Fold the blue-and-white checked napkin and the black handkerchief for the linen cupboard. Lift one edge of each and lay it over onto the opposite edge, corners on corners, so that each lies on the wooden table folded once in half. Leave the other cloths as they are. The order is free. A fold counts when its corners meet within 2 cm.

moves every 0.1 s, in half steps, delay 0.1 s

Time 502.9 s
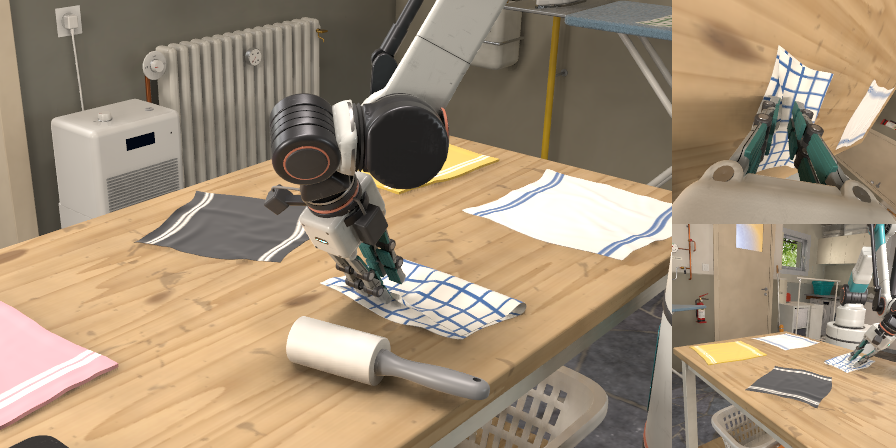C523 R514629518533584544554445564020e565492498

R491472483486500512510
R488464481482500513504
R485462486481500515506
R479468516485496510500
R474472552489494506505
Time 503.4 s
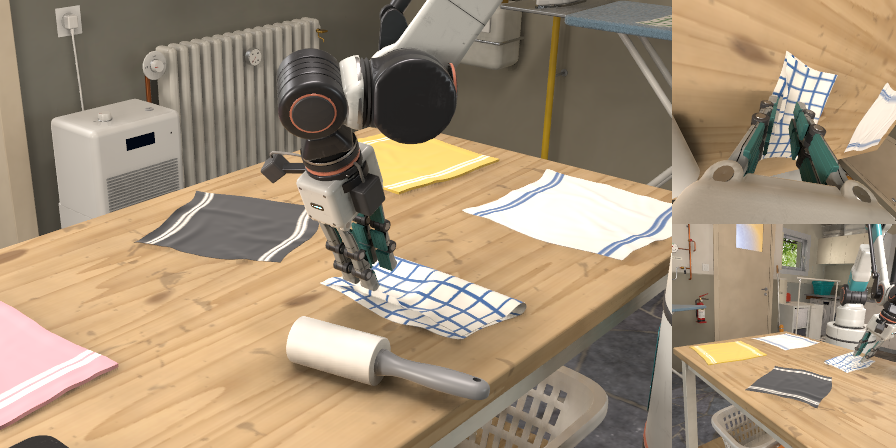C523 R510621515524592532559460570025e574485501

R465476576489492506500
R461478586490490507500
R461480589492490506500
R461482589492488506505
R460486591492488506500
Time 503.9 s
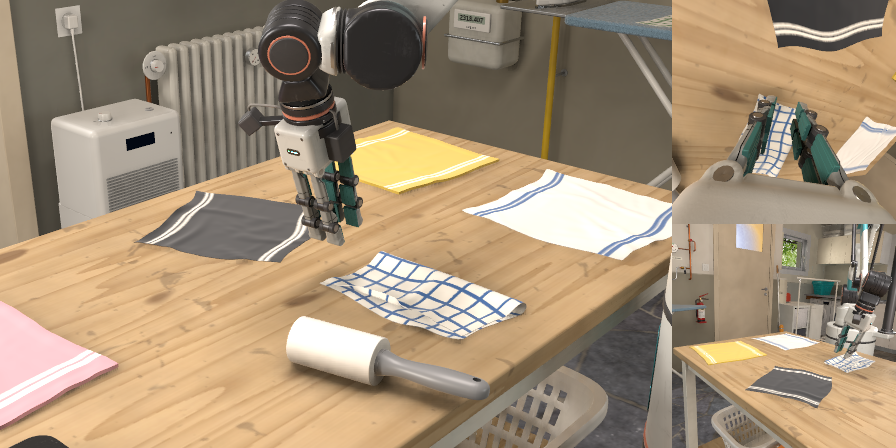C523 R500616537517596524554470579032e577483510

R458488592492490506503
R458490592492490506500
R461490592492490506500
R460492591490488507500
R460494591490488507500
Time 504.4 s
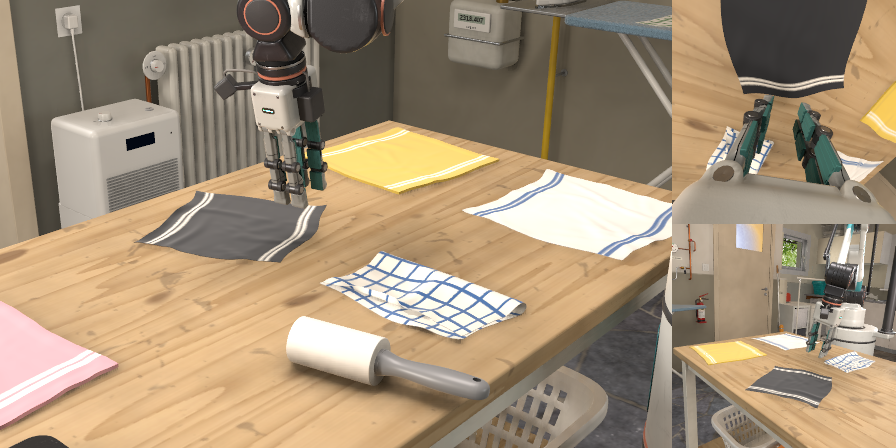C523 R488614563511598516547481586038e574486522

R458494592492490506500
R458496592492490506503
R460498591492490506500
R461498592492490506500
R460500591492490506500
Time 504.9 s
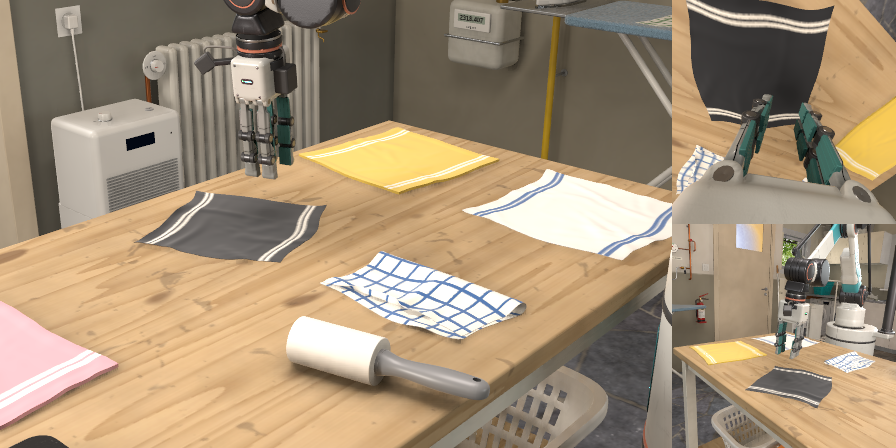C523 R477613585505600508540491591041e568494535

R462502585492490506500
R467502571492492506500
R478502553493494505500
R490500529
hold
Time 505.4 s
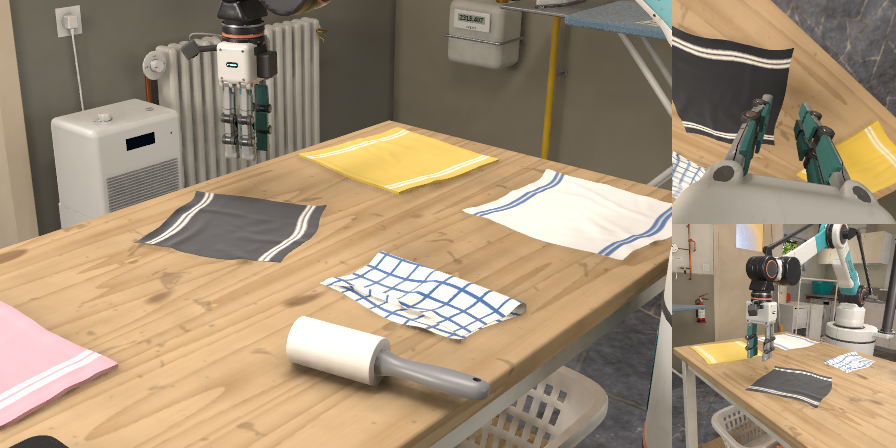C523 R467614608501600499532501595041e562507548

hold
hold
R501516501
R500536500
R500548500
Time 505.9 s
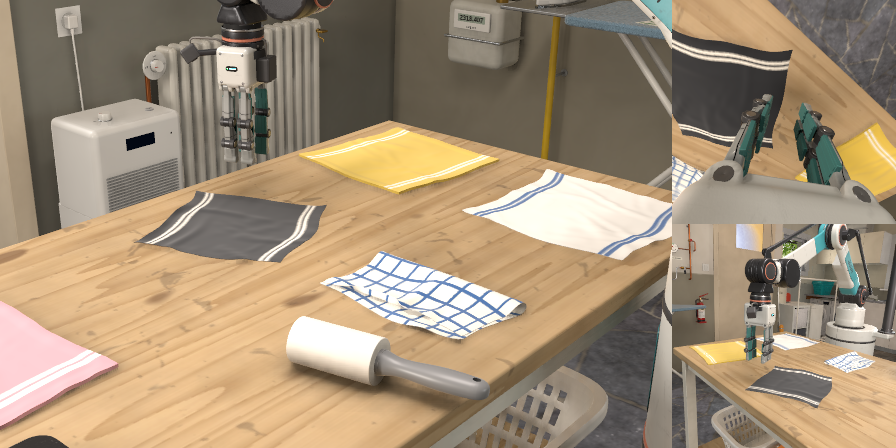C523 R467616608500600500532500595041e561508549

R501550499
R503546500
R503540500
R503530500
R501520499500500500491
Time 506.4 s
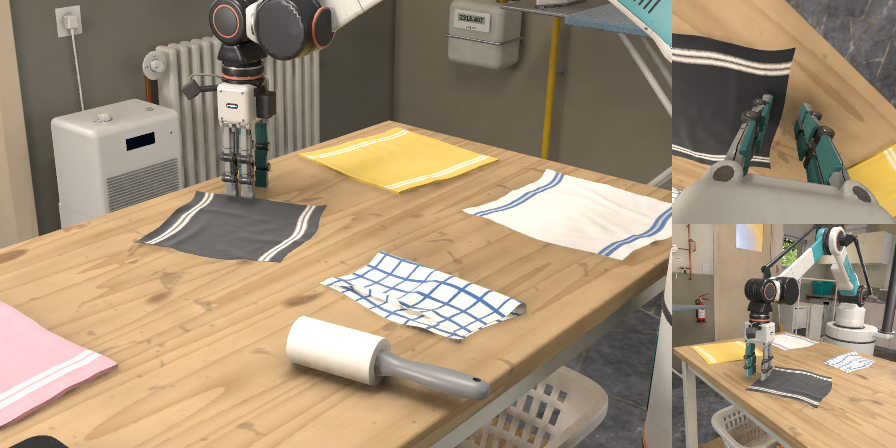C523 R466631608500600500532500595041e557514551

R501508496
R501504493500500500484
R500504494
R500504494503500500492
R500504492
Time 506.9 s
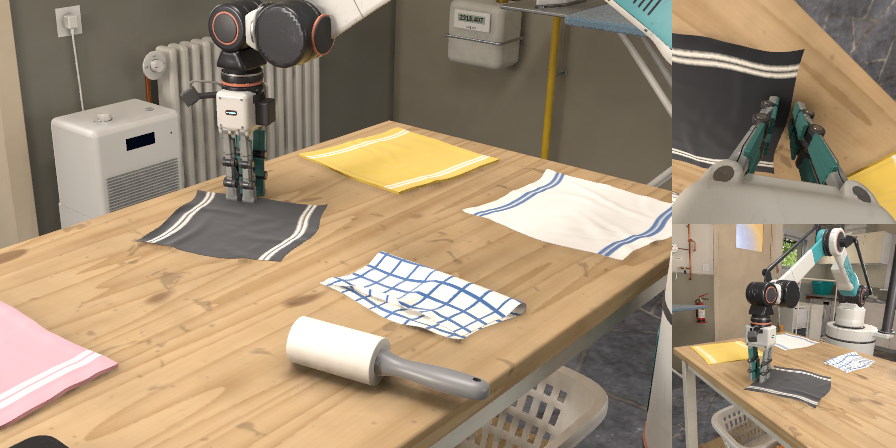C523 R466632606500600499532501595023e556516551

R500502492500500500494
R498504487
R499502486
R500502489501500499495
hold
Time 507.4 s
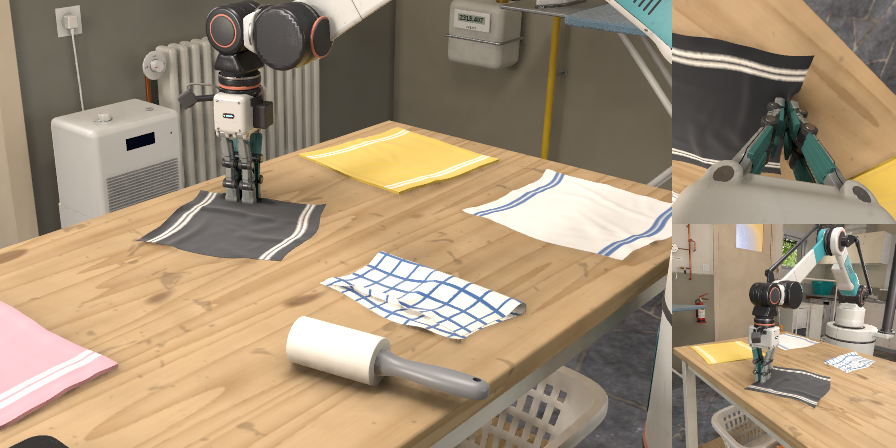C523 R465632604500600499532501595008e556515550

hold
hold
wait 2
R501492490511490500500
R502484483522482496500
R503478479527480495500
